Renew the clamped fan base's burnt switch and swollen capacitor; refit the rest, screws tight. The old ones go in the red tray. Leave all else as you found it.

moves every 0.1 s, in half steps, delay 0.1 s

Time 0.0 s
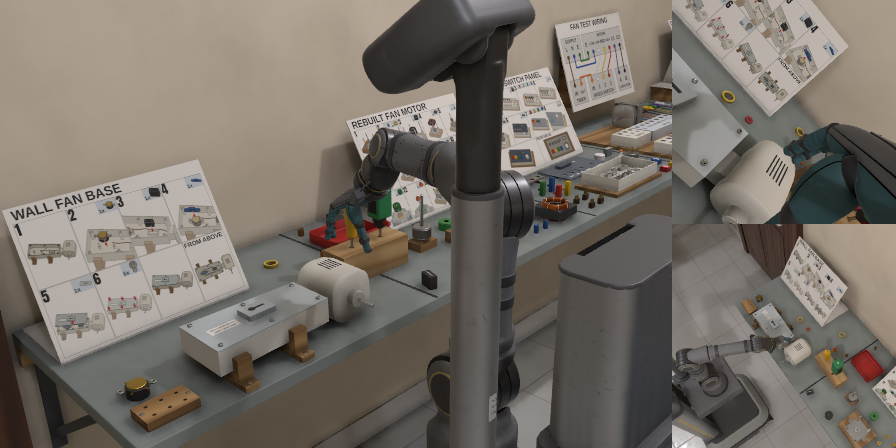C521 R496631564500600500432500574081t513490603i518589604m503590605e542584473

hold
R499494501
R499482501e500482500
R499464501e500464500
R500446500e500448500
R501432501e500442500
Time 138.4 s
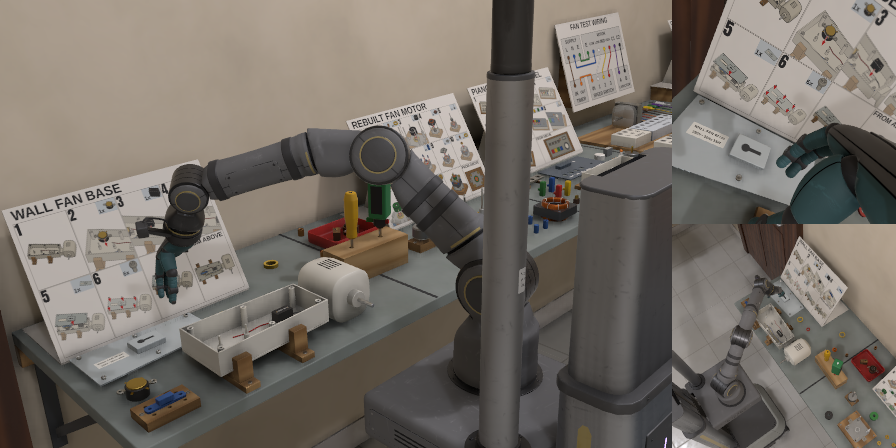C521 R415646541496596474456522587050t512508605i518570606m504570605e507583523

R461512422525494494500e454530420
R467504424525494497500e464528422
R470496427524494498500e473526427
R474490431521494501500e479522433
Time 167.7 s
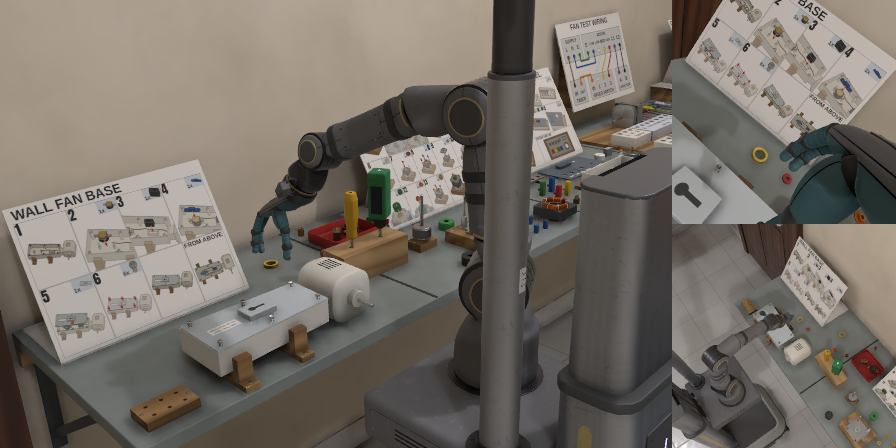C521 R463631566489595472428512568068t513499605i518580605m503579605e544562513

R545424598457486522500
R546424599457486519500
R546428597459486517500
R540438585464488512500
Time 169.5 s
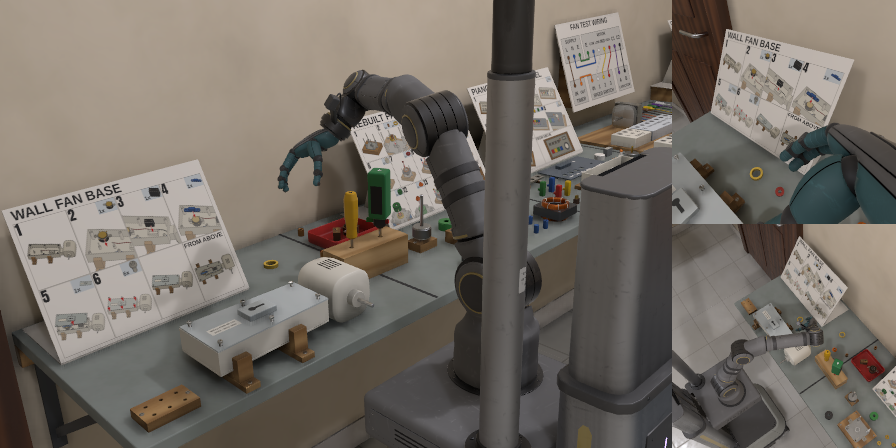C521 R475611590481575436417523551068t513499605i518580605m503579605e532571535

B504472500
B506457500
B508446500
B509438500
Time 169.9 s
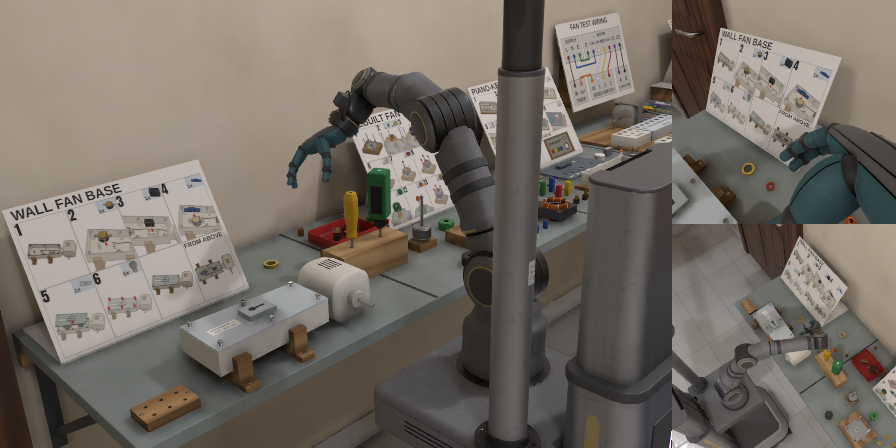C521 R482611600481575436417523551068t513499605i518580605m503579605e542571546

B509435499
B509437499
B508443500
B507453500
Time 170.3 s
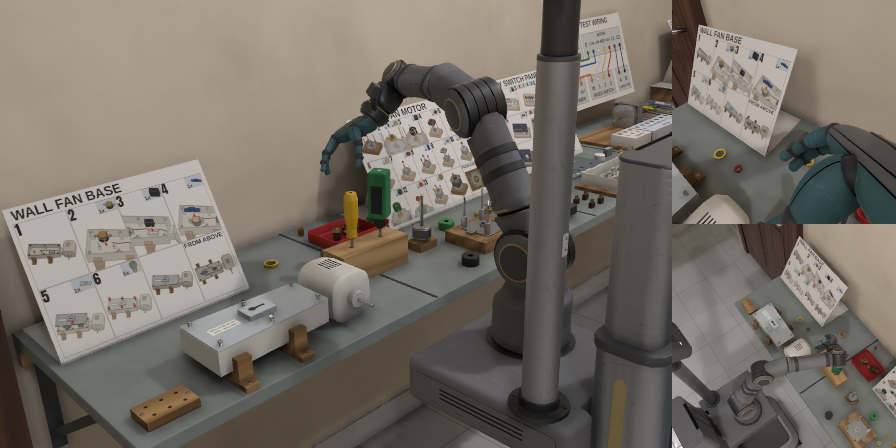C521 R499611620481575436417523552068t513499605i518580605m503579605e558571566

B505466500
B503481500
hold
hold
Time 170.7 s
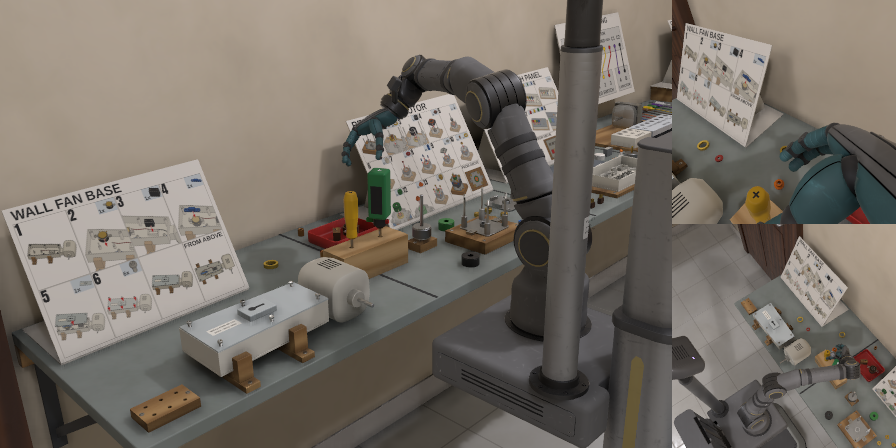C521 R507611629481574436417523551068t513499605i518580605m503579605e564571573

hold
hold
R503500506
R510500524490498502500
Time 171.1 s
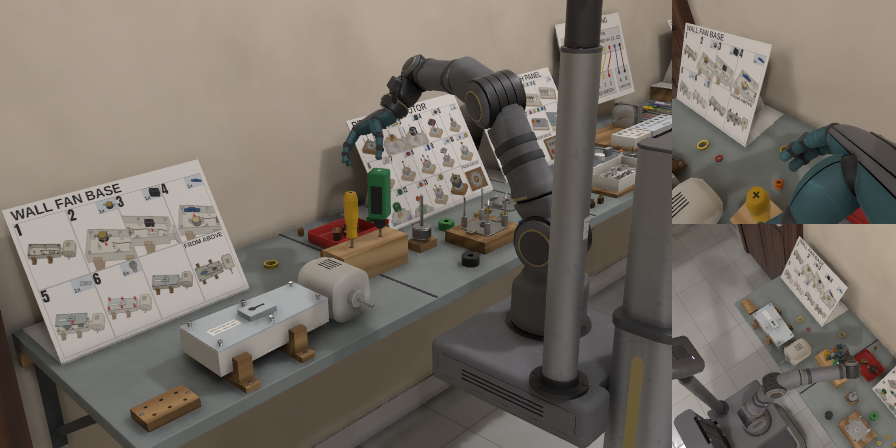C521 R506611629481575436417523551068t513499605i518580605m503579605e564571573

R521502545480496503500
R533512570468492505500
R540530583461488507500
R540566574463490507500
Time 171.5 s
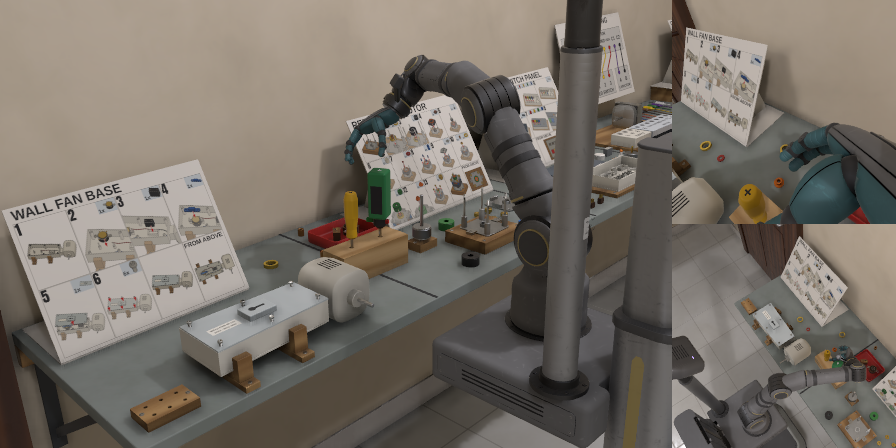C521 R509611635481567429416527547068t513499605i518580605m503579605e562581586

R534602560470492505500
R526626542479494505500
R518632531486496503500
R512618522490498502500
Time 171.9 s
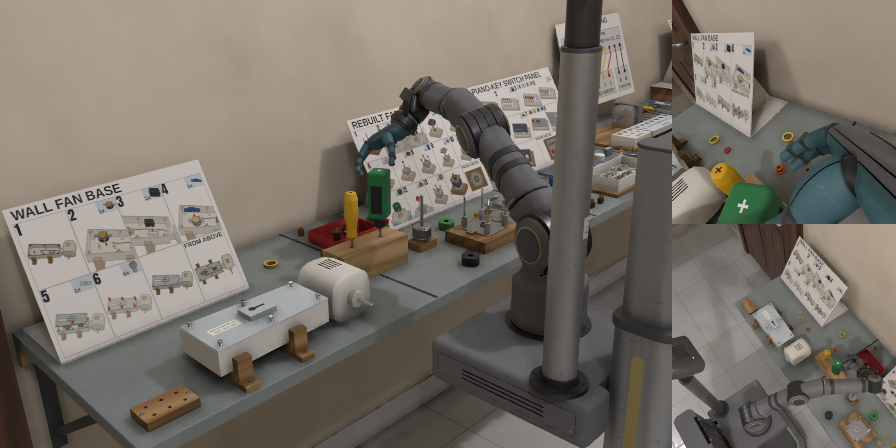C521 R514626644484555418413531538068t513499605i518580605m503579605e563596599

R507594515493498502500
R506558508
R504530504
hold
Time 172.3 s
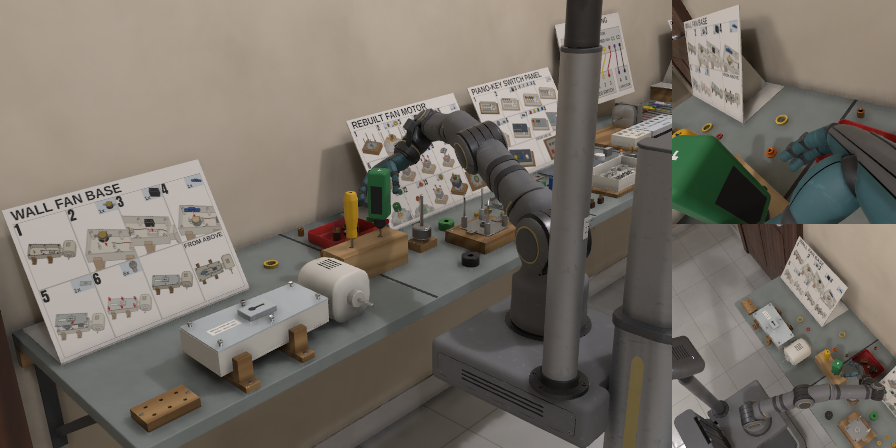C521 R515640647484551416412532536068t513499605i518580605m503579605e563602602

hold
hold
hold
R497506489
R494514475
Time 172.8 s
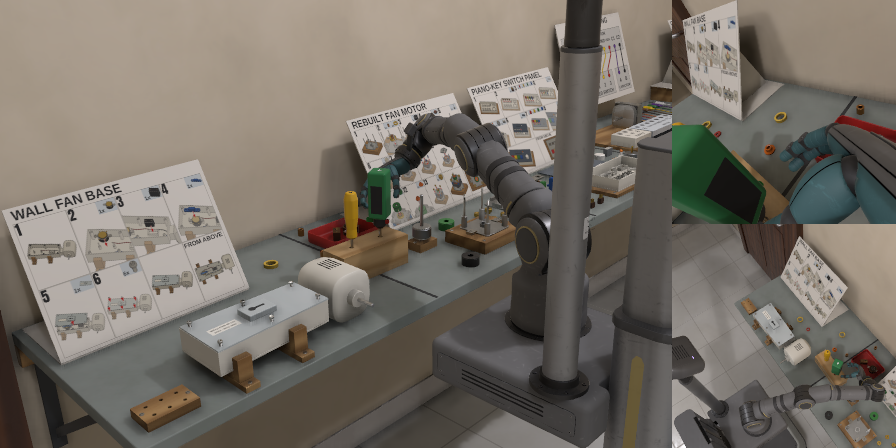C521 R516641647484551416412532536068t513499605i518580605m503579605e563602602

R492520462499498499500
R492522456t500502500i500498500m500498500
R491522458t500504500i500495500m500495500
R492522462t500507500i500493500e481470474
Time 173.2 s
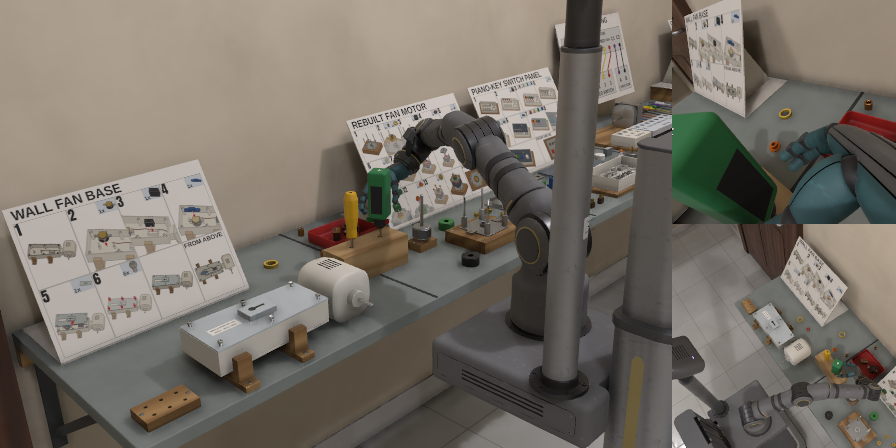C521 R514644641485551415412532535067t513500605i518579605m503579605e561596598

R495516473t500504500i500495500m500495500
R500508483t500501500i500495500m500495500
R501504493t500498500i500496500m500495500
Rt500506500m500498500
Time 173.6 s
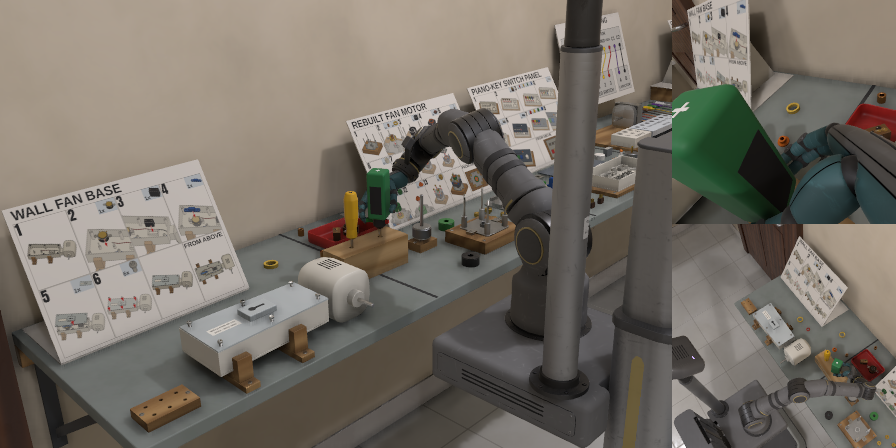C521 R514646637485551415412533535057t513504605i518572605m503574605e559593595

R504500498t501514500i499493500m500496500
R504500498t501521498i499490499m500494499
Rt501517499i499490499m500493499
Rt501519497i500488499m500490499
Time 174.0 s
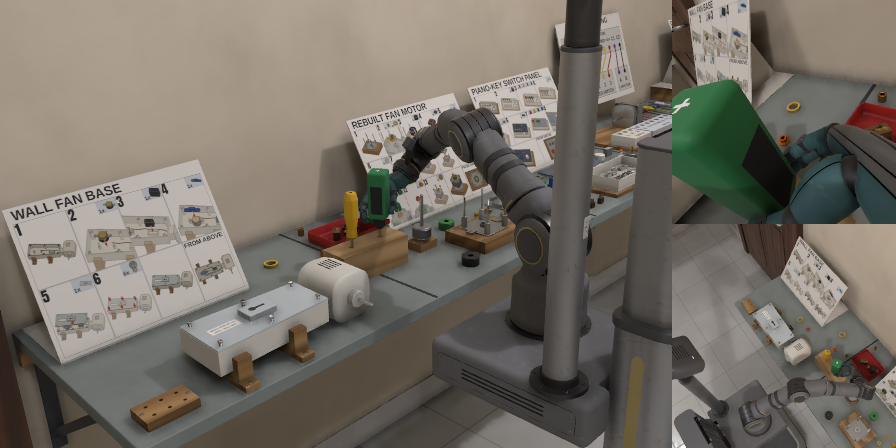C521 R514646637485551415412533535042t513513605i517565605m503570605e559593595

Rt499494500i501506500m500499500
Rt499493500i501507500
Rt499493500i501508500
Ri500503500
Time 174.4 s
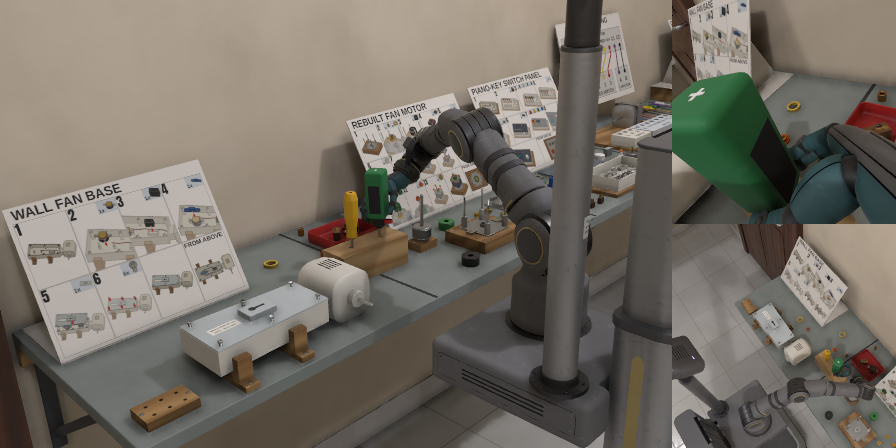C521 R514646637485551415412533535047t513509605i518569605m503569605e559593595

Rt500499500m500501500
Rt500495500i500505500m500507500
R501498501t500493500i500508500m500509500
R500498503i500507500
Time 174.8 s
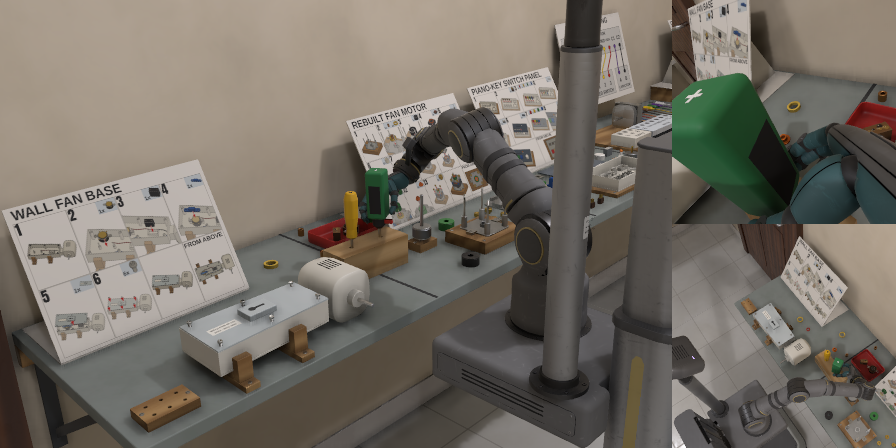C521 R514646637485551415412533535058t513504605i518575605m503574605e559593595

R502498504
R502498504
R502496504
R501482501507498504500
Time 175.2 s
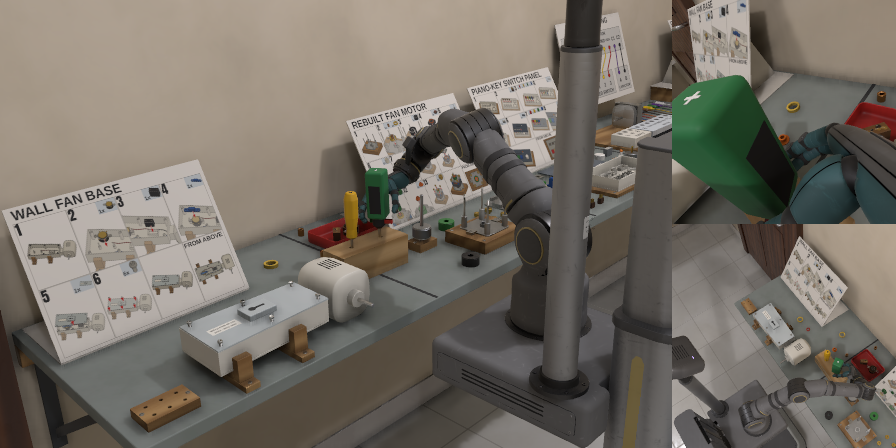C521 R514646638485551415412533535065t513500605i518578605m503578605e560593596

R500462500516496510500
R500440497527494515500
R501426496534494519500i500499500m500499500
R501430493540494516500t500504500i500495500m500495500
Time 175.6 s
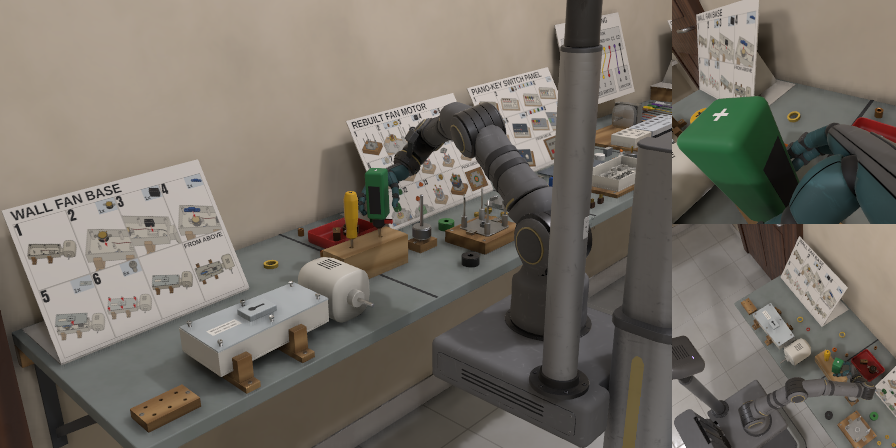C521 R514639638484559421410523536066t513500605i518578605m503578605e561588592

R500446494543494507500
R498466493545494499500t500504500i500496500
R498480493546494492500t500501500i500499500m500499500
R498488493546496489500t500510500i500493500m500496500
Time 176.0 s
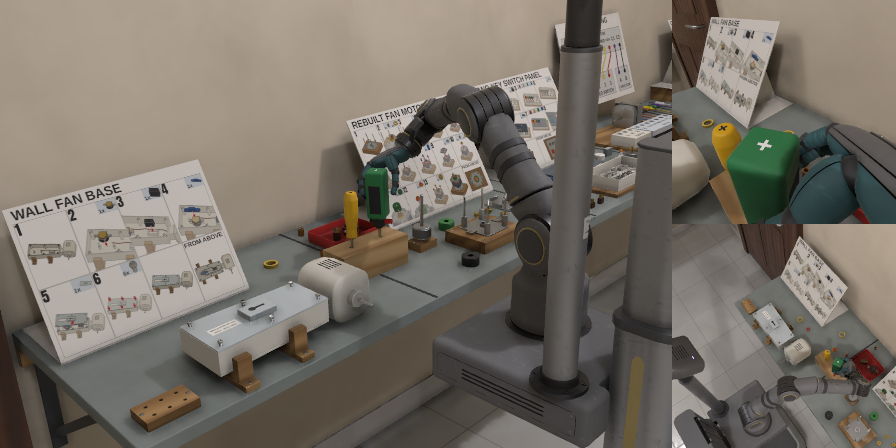C521 R514633637484576436408512537057t513504605i518574605m503574605e562579584

R498492493546496489500t500502500i500499500m500499500
R497494492546496489500t500510500i500493500m500496500
R498492493548496490500t500498500i500503500m500501500
R497492492548496490500
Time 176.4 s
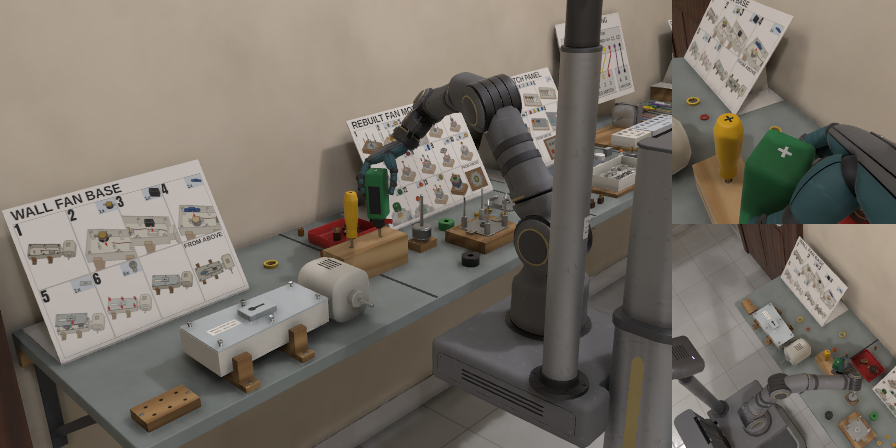C521 R514632637490590457408508538047t513511605i518569605m503571605e564573575

R498494490548496490500i500504500
R497494492546496489500
R498494490546496489500t500500499i500499500m500499500
R498494493544498489500t500504500i500495500m500495500
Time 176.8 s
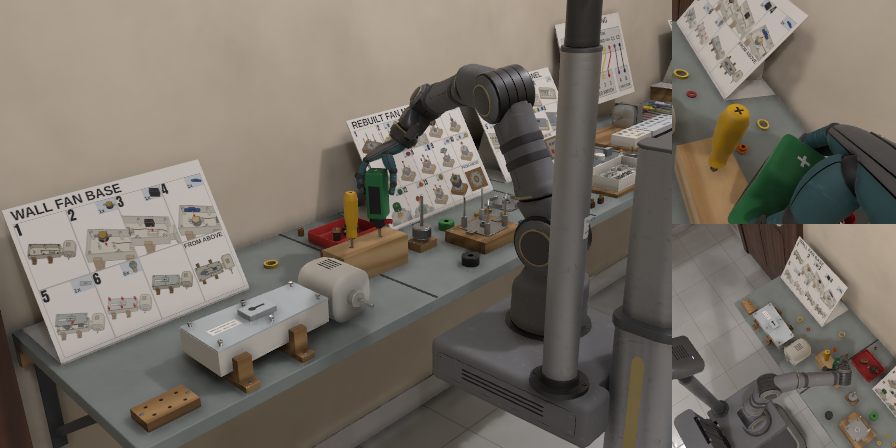C521 R514632636496598481407503537053t513507605i518572605m503572605e567567566

R498496493541498492500
R498498496530498495500t500505500i500495500m500495500
R500498497517498497500t500504500i500495500m500495500
Rt500504500i500495500m500495500
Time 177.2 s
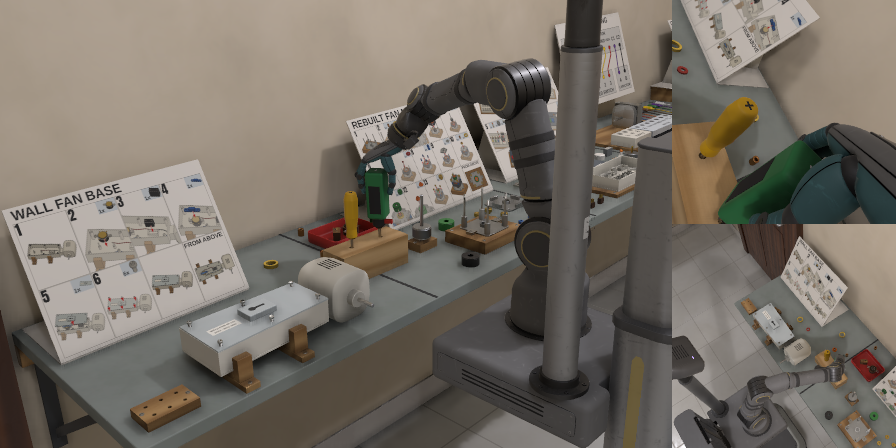C521 R514631635499600499407500537042t513512605i518567605m503567605e571565560

Rt500504500i500495500m500495500
Rt500501500i500499500m500499500
Rt501514498i500492499m500497499
Rt502526494i499484496m500493498
Rt503533490i499479494m500490497
Rm500489497
Rt503532489i500477493m500487496
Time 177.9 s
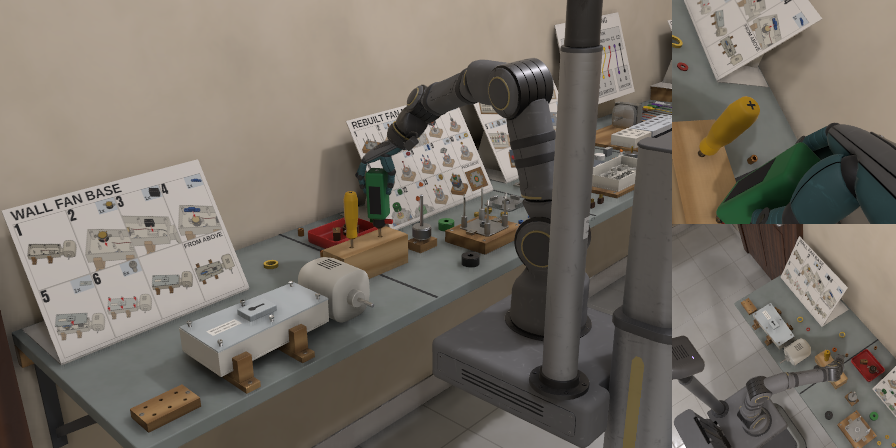C521 R514631635500600500407500536036t513515604i517563605m503564605e571564560

hold
hold
R499476501
R499452501
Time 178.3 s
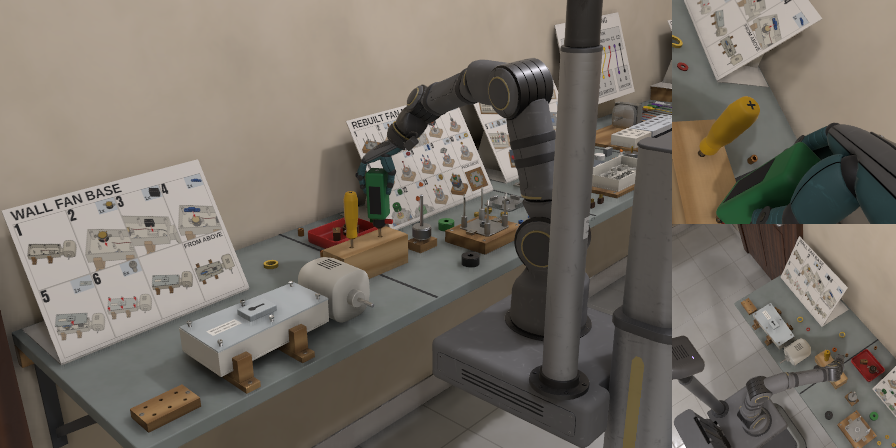C521 R514631635500600500407500536036t513515604i519563605m503564605e571564560

R499428501
R501418501
R501416501
R501420501
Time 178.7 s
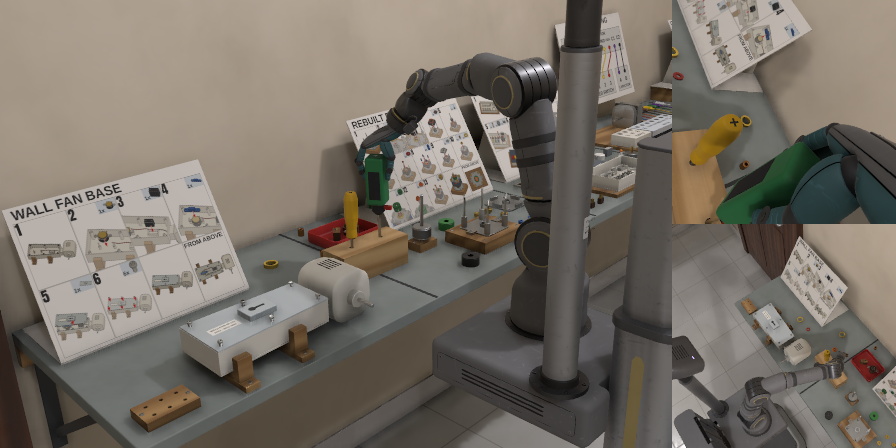C521 R514620636500600500407500536036t513515604i519563605m503564605e573564559

R500434500
R499448499500502500500
R490454499500510500500
R479452499500520500500
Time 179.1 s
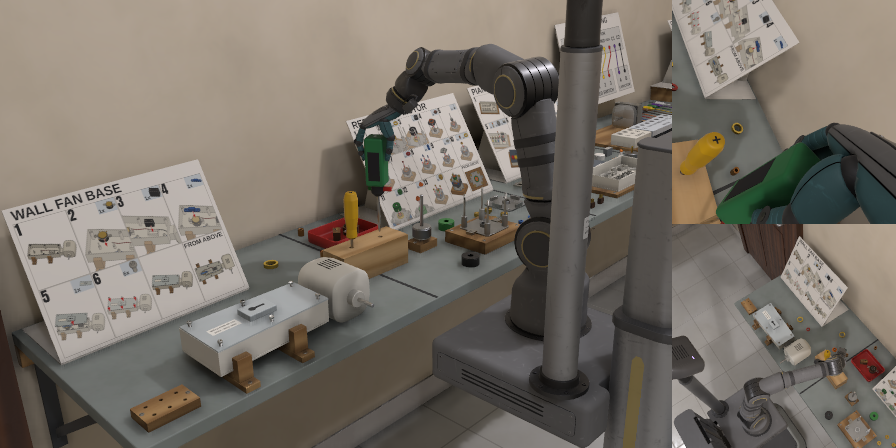C521 R513611635500600500407500537036t513515604i519563605m503564605e573564558

R465446499500532500500
R455444498500540500500
R445448497500544500500
R438456496501544501500
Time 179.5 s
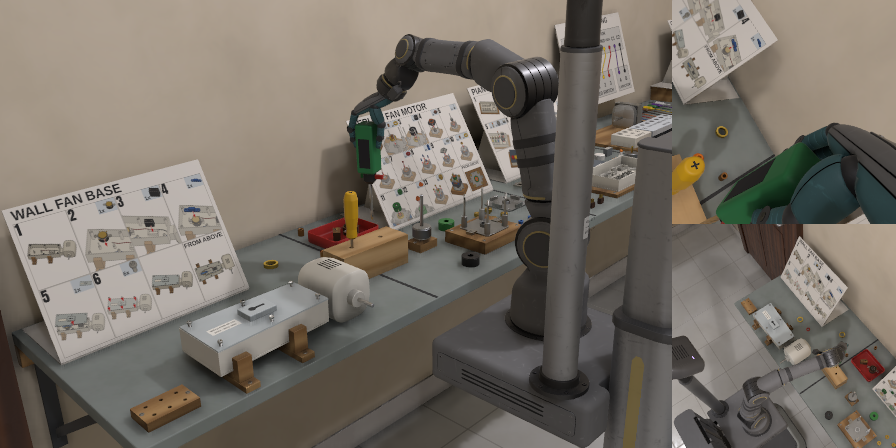C521 R507603635500600500416500554036t513515604i519563605m503564605e572564557

R435466496501544501500
R432474496501544501500
R429484496500546500500
R425490495500544500500
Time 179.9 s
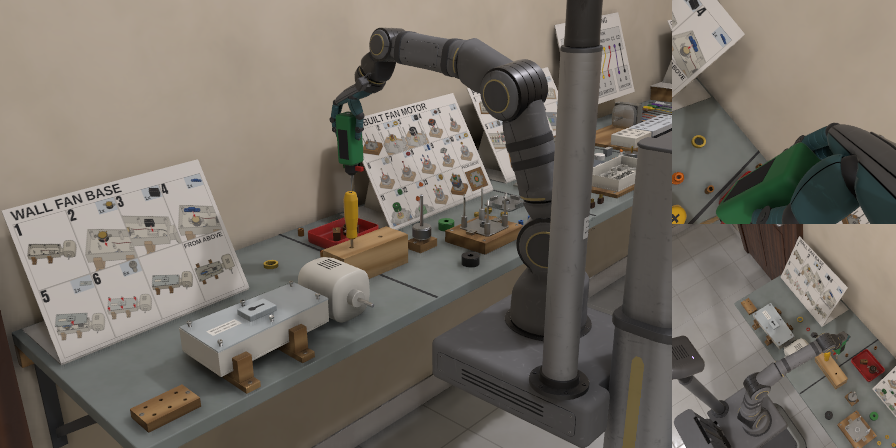C521 R497598634500600500431500572036t513515604i519563605m503564605e566565558

R431494495500540500500e435524502
R439496494500534500500e441524501
R459496497501524501500e456518500
hold
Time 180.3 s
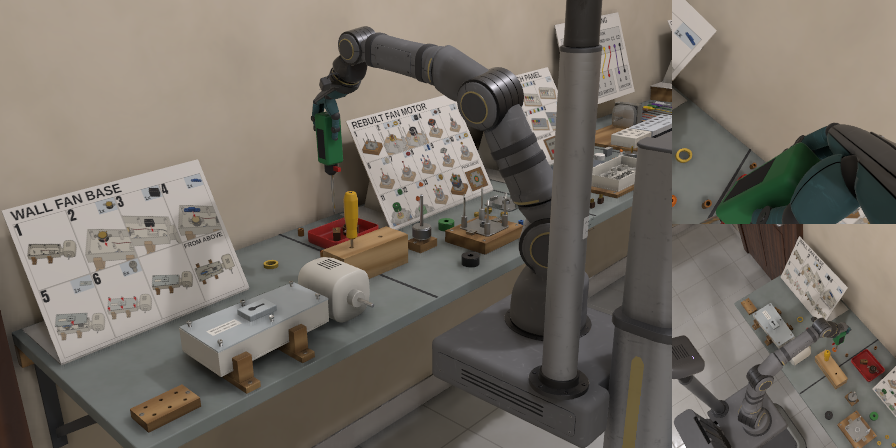C521 R487598633500600500447500585036t513515604i519563605m503564605e557569558

hold
hold
R501498501
hold
B499502500
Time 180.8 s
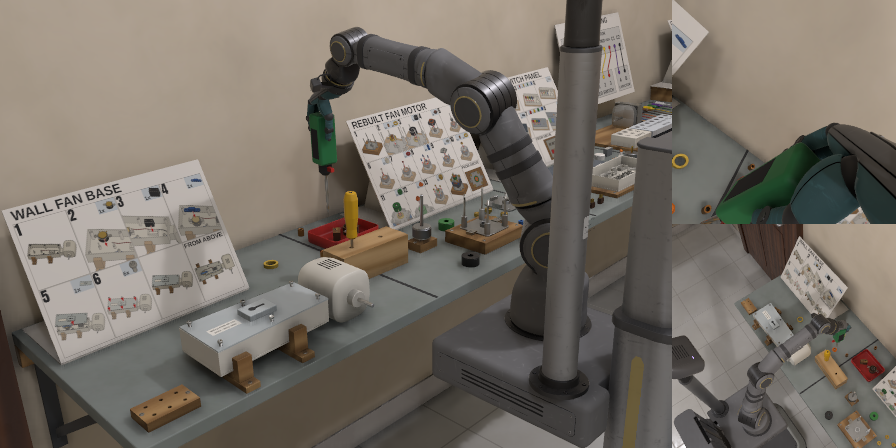C521 R485598633500600500449500586036t513515604i519563605m503564605e556569558

B497509500
B493520500
B489531500
B485541500
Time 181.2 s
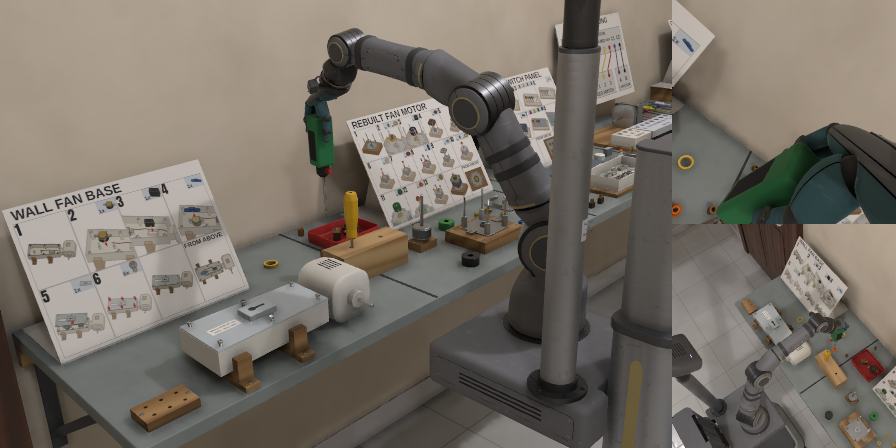C521 R482598627500600500448500586036t513515604i519563605m503564605e552569552

B481549500
B479557501
B477563501
B476567501
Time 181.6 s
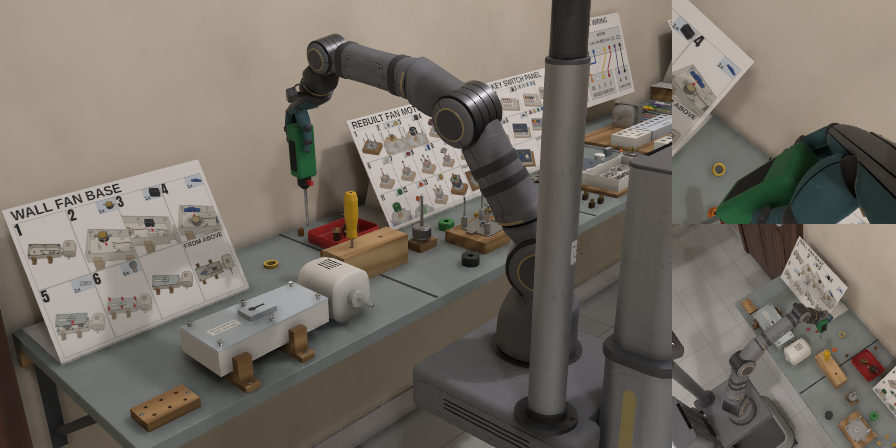C521 R472598606500600500448500586036t513515604i519563605m503564605e542569531

B474568500
B474568500
B475567500
B477564500
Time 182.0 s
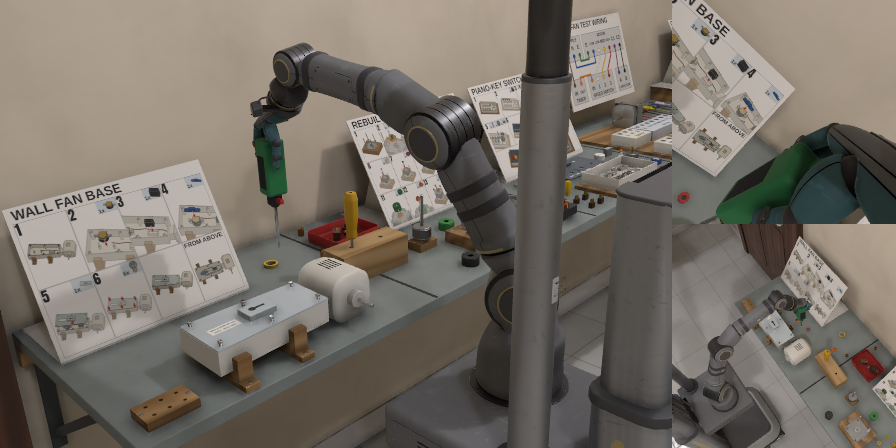C521 R458598580500600500448499586036t513515604i519563605m503564605e529569506

B479558500
B481551501
B484542501
B488532500
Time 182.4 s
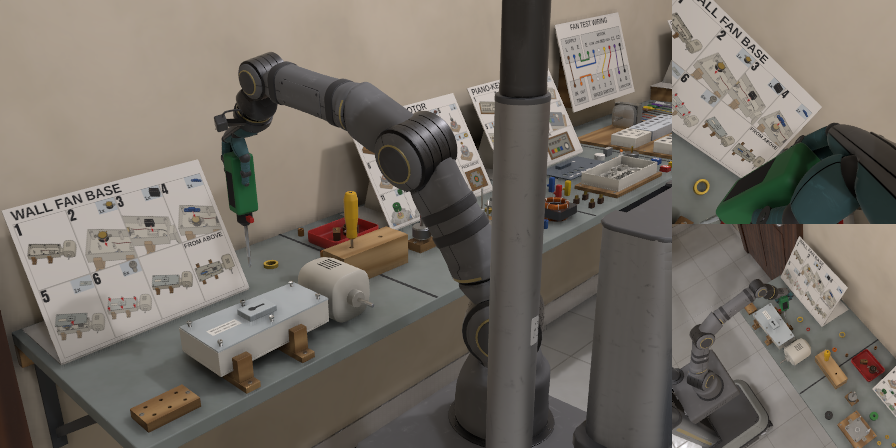C521 R448598560500600500448499586036t513515604i519563605m503564605e519569486

B492521500
B496511500
hold
hold
